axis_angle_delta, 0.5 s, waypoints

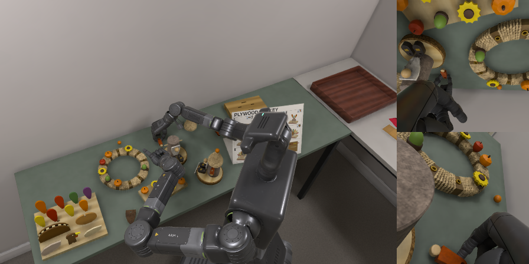R 557 -364 17, 0 0 -100, 74 67 0, 3, tips 15 34 124, 15 60 125, 7 44 65, -10 41 57, -21 41 52. L 498 -126 220, 95 -31 0, 16 48 87, 17, tips 15 -25 124, 15 -69 126, 6 -44 74, -9 -40 66, -22 -39 60. Base. Camera 50 636 1374, 18 -63 -75, -93 -36 7

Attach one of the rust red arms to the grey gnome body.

right position: 0.0 0.0 8.8; gripper: 0.0; thumb: 0.2 2.0 -0.7; index: 0.3 -1.9 -0.8; middle: 0.0 0.0 -0.2; ring: -0.1 0.1 -0.1; little: 0.0 0.0 -0.1
left position: 0.0 0.0 0.0; gripper: 1.7; thumb: 0.0 0.0 0.0; index: 0.0 -0.1 0.0; middle: 0.0 0.0 -0.1; ring: 0.0 0.0 0.0; little: 0.0 0.0 0.0
base: 0.0 0.0 0.0
